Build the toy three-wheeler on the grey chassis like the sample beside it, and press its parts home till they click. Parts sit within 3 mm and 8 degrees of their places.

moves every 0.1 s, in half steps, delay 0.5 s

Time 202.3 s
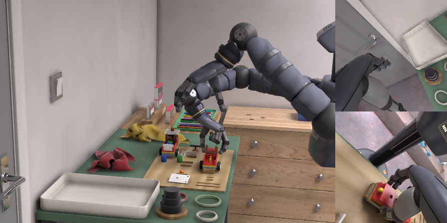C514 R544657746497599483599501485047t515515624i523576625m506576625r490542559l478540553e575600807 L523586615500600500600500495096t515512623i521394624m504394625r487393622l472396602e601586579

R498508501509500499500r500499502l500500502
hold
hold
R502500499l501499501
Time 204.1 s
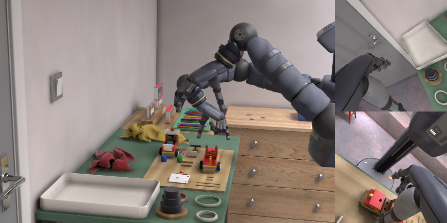C514 R544645746500600500599500485068t515491624i517604624m506544583r490540566l479539560e572591801 L523586615500600500600500495096t515512623i521394624m504394625r487393622l472396602e601586579

hold
hold
hold
R498500504t500507502i500487502
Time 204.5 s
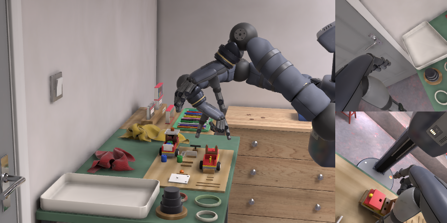C514 R544645746500600500599500485072t515487623i515605624m506543575r490540566l479539560e572591801 L523586615500600500600500495096t515512623i521394624m504394625r487393622l472396602e601586579

R495500510t500511502i500482502
R492500524t500511501i500484501
R487500535t500511500i500489500e508496512
R484500541500502500500t500509499i500496500e509496513
R481500545t500510500i500495500e510498515
R481500545t500499500i500499500e510492512
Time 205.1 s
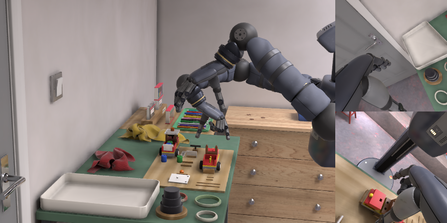C514 R543645746500600500599500485065t515491624i515598625m506543574r490540566l479539560e572591801 L523586615500600500600500495096t515512623i521394624m504394625r487393622l472396602e601586579

R481500545t500508500i501488499m500500499r500500499l500501499e506486506
R483500544500502500500t500502500i500498500m500501500r500501500e507488507
R483500544m500501500e506486506
R481500545t500501500i500501500m500500501e506482501
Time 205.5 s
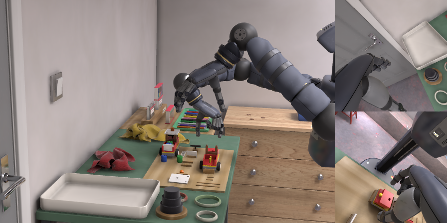C514 R540645754500600500599500484043t515505624i515584625m506543574r490540566l479539560e574591803 L523586615500600500600500495096t515512623i521394624m504394625r487393622l472396602e601586579

R481500545t500503500i500501500l500499501
R483512544i500501500r500499500
R483528544502502499500
R482552542
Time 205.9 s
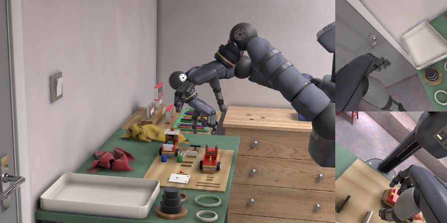C514 R536645764500600500599500484035t515511625i515578625m506544574r490540566l479540559e575589806 L523586615500600500600500495096t515512623i521394624m504394625r487393622l472396602e601586579

R484568539
R488556526
R494534516
R499514506
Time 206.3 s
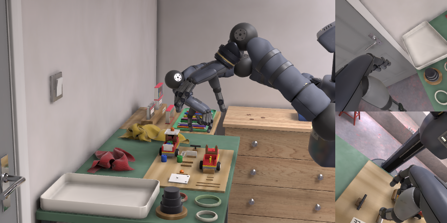C514 R532647774500600500599500483034t515513625i515580625m506544575r490540566l479539560e576588806 L523586615500600500600500495096t515512623i521394624m504394625r487393622l472396602e601586579

hold
hold
hold
R500502500
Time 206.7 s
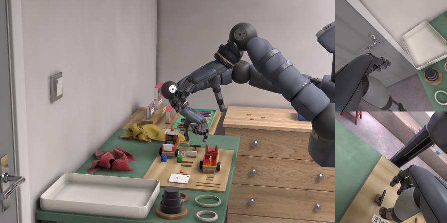C514 R529659781501600500598499483034t515513625i515580625m506544575r490540566l479539560e575594807 L523586615500600500600500495096t515512623i521394624m504394625r487393622l472396602e601586579

R500506500
R500514500
R499520498t500504500i500496500
R500516500500502500500i500495500
R500510500t500504500i500495500
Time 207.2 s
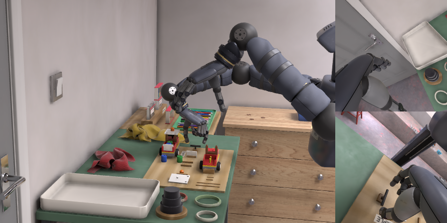C514 R529660781500600500598500483034t515513625i515580625m506544575r490540566l479539560e575595807 L523586615500600500600500495096t515512623i521394624m504394625r487393622l472396602e601586579

Rt500504500i500495500
Rt500504500i500495500
R500500500t500504500i500495500
Rt500502500i500498500
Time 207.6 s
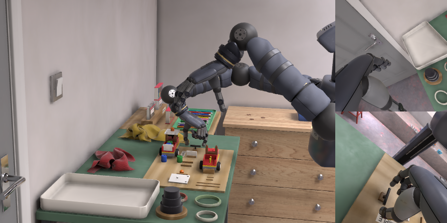C514 R529663781500600500598500482031t515515625i515578625m506544575r490540566l479539560e574597807 L523586615500600500600500495096t515512623i521394624m504394625r487393622l472396602e601586579

Rt500506499i501494499m500500498r500501498l500501498
Rt500507498i501493498m500500497r500500497l501500497
R500498500t500509498i501491498m500500497l501500497
R500486500m500500497r500500497l501500497
R501470497m500500497r500500497
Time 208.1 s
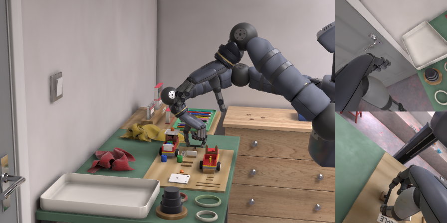C514 R529664781500600500598500482025t515519625i515573626m506544575r490540566l479539560e574597806 L523586615500600500600500495096t515512623i521394624m504394625r487393622l472396602e601586579

R507440486m500500497r500500497l500500498
R513418468500498500500t501508499m500500497r500500497l500500498
R523428440500496500500e505458492
R532454417500496500500m500500497r499501498l500501498e501466487
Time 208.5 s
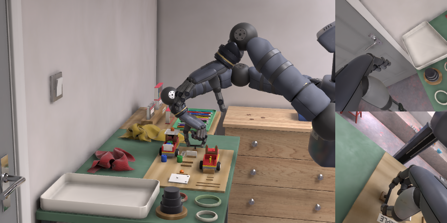C514 R529663781500600500598500482023t515520624i515573625m506544572r491540563l479539557e574597806 L523586615500600500600500495096t515512623i521394624m504394625r487393622l472396602e601586579

R537478405e495478482
R537494405500498500500e489486476
R536504408499496498500m500501499r500501499l500501499
R531508416497496499500
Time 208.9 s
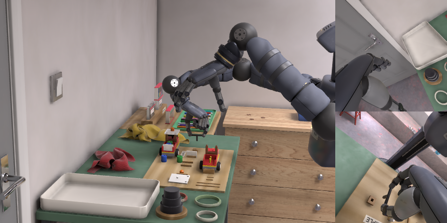C514 R531650776500600500598500483023t515520624i515573625m506544568r491540560l479539554e576592807 L523586615500600500600500495096t515512623i521394624m504394625r487393622l472396602e601586579

R522516441
R513520468
R507516488
R502506499
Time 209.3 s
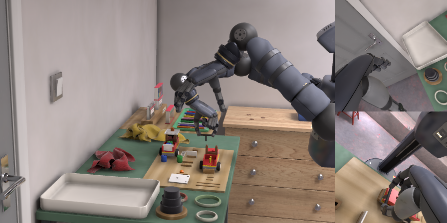C514 R539646756500600501599500485023t515520624i515572625m506544565r490541558l478540553e574586803 L523586615500600500600500495096t515512623i521394624m504394625r487393622l472396602e601586579

hold
hold
R500502500
R500506500
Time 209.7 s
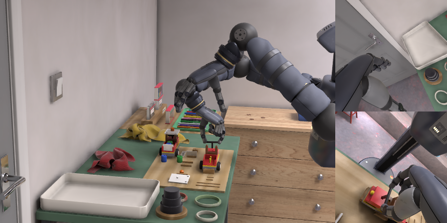C514 R543649745500600500599500487024t515520624i515572625m506545565r490541558l478541552e572587798 L523586615500600500600500495096t515512623i521394624m504394625r487393622l472396602e601586579

R500508500
R500506500
R498504501
hold
R500502500
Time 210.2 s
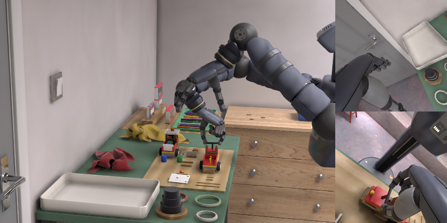C514 R543650745500600500599500487024t515520624i515572625m506545565r490541558l478541552e572587798 L523586615500600500600500495096t515512623i521394624m504394625r487393622l472396602e601586579

R503502501
hold
hold
hold
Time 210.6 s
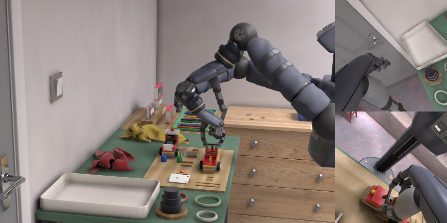C514 R543651745500600500599500487024t515520624i515573625m506545565r490541558l478541552e571588798 L523586615500600500600500495096t515512623i521394624m504394625r487393622l472396602e601586579

R500504500
R500506500
R500508500
R500508500
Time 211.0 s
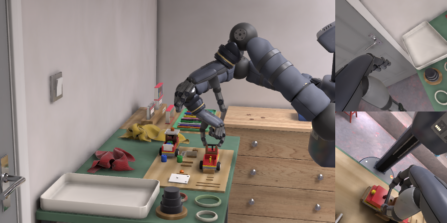C514 R543651745500600500599500487024t515520624i515572625m506545565r490541558l478541552e571588798 L523586615500600500600500495096t515512623i521394624m504394625r487393622l472396602e601586579

hold
hold
hold
Rt501504500i500496500
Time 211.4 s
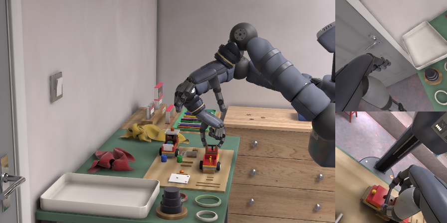C514 R543652745500600500599500487024t515520624i515572625m506545565r490541558l478541552e571589798 L523586615500600500600500495096t515512623i521394624m504394625r487393622l472396602e601586579

Rt500499500i500499500
Rt500499500i500501500
Rt499497500i500503500
Rt500497500i500503500
Rt500498500
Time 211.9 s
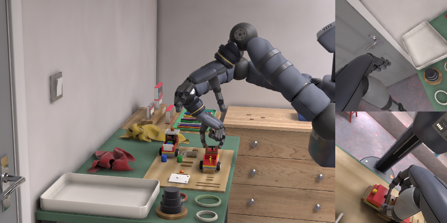C514 R543653745500600500599500487024t515520624i515572625m506545565r490541558l478541552e571589798 L523586615500600500600500495096t515512623i521394624m504394625r487393622l472396602e601586579

Ri500502500m500499504r500500502l500499502
Rm500500506l501497503
R500496500m500499507r500499506l501499505
R502490499i500501500m500500505
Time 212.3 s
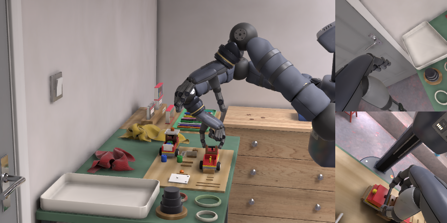C514 R543653745500600500599500487028t515517624i515575625m506545565r490541558l478541552e571589798 L523586615500600500600500495096t515512623i521394624m504394625r487393622l472396602e601586579

R502484499r500500504l500500503
R500484500m500500502r500500502
R500486500t500509500i500491500r500500502l500500502
R500492500t500512500i500488500
